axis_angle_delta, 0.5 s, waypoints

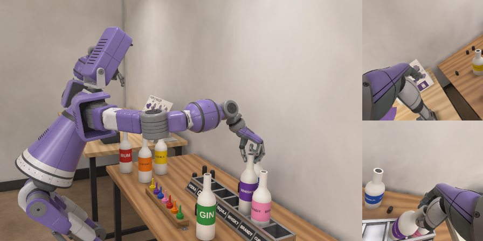R 585 -527 276, 0 0 -100, 86 -51 0, 20, tips 15 28 124, 24 62 125, 6 62 126, -10 43 56. L 313 474 467, 0 0 -100, -100 0 0, 96, tips 15 12 123, 23 -106 124, 6 -106 125, -10 -40 66. Base. Camera -217 -1514 703, 44 87 -22, 90 -44 2

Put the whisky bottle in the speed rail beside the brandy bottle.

right position: 0.0 0.0 -2.4; gripper: 0.5; thumb: 0.1 2.0 -0.6; index: -0.2 -1.0 -0.3; middle: 0.1 -0.9 -0.4; ring: 0.0 0.0 0.0
left position: 0.0 0.0 0.1; rotation: 0.39 0.90 -0.19 0.1; thumb: 0.0 0.0 0.0; index: 0.0 0.0 0.0; middle: 0.0 0.0 0.0; ring: 0.0 0.0 0.0
base: 0.0 0.0 0.0
